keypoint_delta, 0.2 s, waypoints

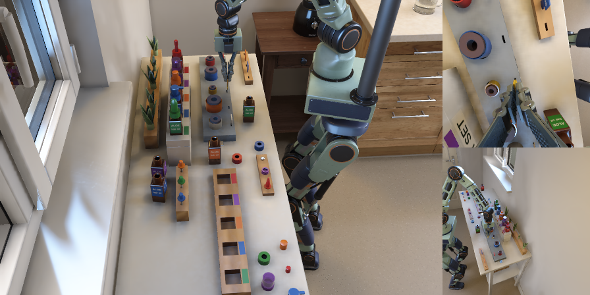R 27 965 1386, 1 100 0, 100 -1 6, 2. Base. Camera 1067, 0 69 72, 100 0 0

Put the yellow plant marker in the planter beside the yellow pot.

R499502499504500500495500500
